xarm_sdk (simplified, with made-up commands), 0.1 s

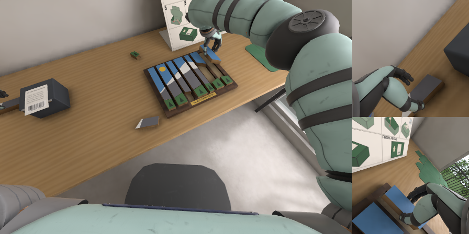R 704 -124 860, -3 5 -100, 48 -87 -5, 29, tips 12 19 104, 20 60 105, 5 61 105. L 411 721 842, 0 0 -100, -87 -49 0, 49, tips 13 -8 105, 20 -70 105, 5 -70 105. Base. Camera 192 6 1239, 41 3 -91, 5 -100 -1
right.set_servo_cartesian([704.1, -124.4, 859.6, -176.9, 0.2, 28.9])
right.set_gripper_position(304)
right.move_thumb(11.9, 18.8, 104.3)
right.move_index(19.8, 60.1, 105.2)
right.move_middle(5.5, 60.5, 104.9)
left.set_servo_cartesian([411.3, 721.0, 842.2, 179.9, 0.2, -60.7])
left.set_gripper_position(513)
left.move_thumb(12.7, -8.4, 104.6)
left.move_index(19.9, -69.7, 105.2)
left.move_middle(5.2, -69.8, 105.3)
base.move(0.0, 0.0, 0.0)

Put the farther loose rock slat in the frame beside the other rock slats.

right.set_servo_cartesian([702.9, -123.4, 854.0, -176.7, 0.7, 28.4])
right.set_gripper_position(147)
right.move_thumb(12.9, 34.7, 100.4)
right.move_index(18.9, 50.9, 103.3)
right.move_middle(4.6, 53.2, 102.7)
left.set_servo_cartesian([409.2, 721.3, 835.0, 179.9, 0.1, -60.7])
left.set_gripper_position(517)
left.move_thumb(12.9, -8.9, 104.6)
left.move_index(19.9, -69.9, 105.2)
left.move_middle(5.2, -69.9, 105.3)
